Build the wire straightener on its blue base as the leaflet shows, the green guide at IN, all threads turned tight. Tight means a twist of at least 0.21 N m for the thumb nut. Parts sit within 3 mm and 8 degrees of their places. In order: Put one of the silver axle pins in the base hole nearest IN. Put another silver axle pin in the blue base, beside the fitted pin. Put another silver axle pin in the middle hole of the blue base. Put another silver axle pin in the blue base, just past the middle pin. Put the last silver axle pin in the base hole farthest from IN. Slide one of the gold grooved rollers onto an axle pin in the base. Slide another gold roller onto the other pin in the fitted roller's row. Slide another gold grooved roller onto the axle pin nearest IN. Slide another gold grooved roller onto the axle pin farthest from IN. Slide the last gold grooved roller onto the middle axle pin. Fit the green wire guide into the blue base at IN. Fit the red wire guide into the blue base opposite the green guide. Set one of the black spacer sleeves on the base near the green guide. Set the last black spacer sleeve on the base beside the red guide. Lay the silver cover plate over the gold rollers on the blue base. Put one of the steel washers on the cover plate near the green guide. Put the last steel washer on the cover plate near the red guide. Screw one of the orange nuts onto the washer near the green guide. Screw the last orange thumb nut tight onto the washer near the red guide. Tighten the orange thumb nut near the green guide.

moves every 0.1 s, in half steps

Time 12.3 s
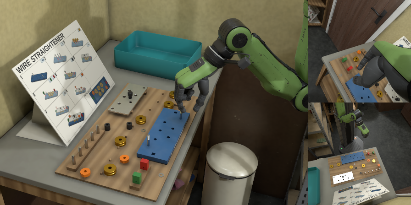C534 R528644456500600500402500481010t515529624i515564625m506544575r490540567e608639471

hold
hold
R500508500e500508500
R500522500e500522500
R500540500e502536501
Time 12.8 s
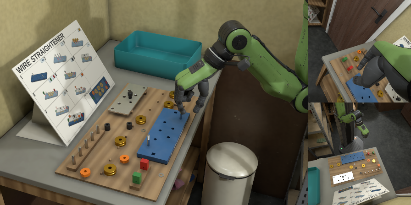C534 R528646456500600500402500481010t515529624i515564625m506544575r490540567e608641471

R500550500e506542502
R500554500e508544501
R500548500e504544501
R500544500e500544500
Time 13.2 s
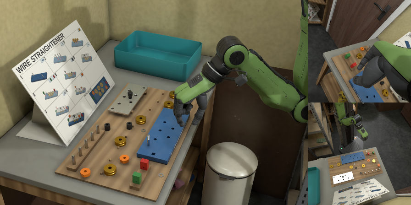C534 R528657456500600500402500481010t515529624i515564625m506544575r490540567e609650472

R500542500e500544500
R500542500e500544500
R500542500e500544500
R500540500e496544500
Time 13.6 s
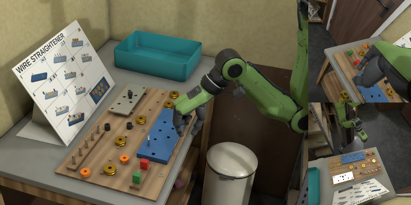C534 R528665456500600500402500481010t515529624i515564625m506544575r490540567e609659472

R500530500e489544500
R500514500e490526498
hold
hold
